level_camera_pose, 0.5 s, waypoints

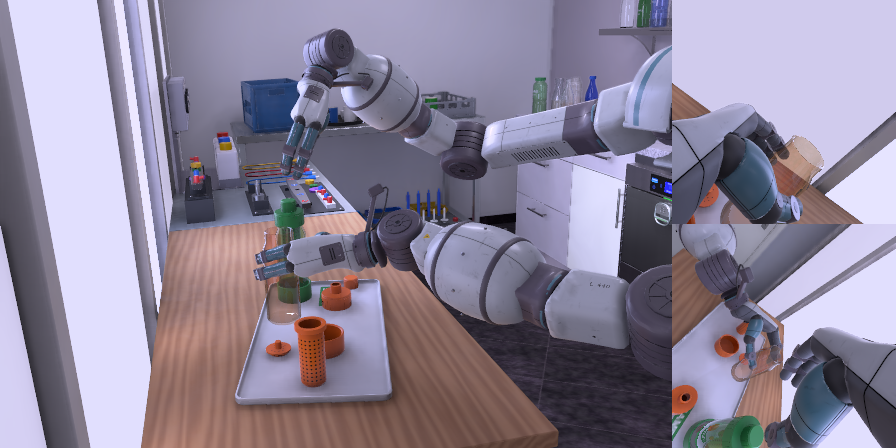R -88 263 1300, -33 94 5, -16 0 -99, 64, tips 21 16 153, 30 100 155, 6 100 154. L -126 411 1150, -61 34 71, 76 2 65, 56, tips 21 -18 153, 30 -94 155, 6 -96 155. Camera 576, -1 29 96, 100 5 0
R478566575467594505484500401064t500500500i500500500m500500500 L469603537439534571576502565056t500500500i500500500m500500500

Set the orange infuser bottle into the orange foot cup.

Rt500499500 L487598522423534554558502581041t503463492i500525495m500515497
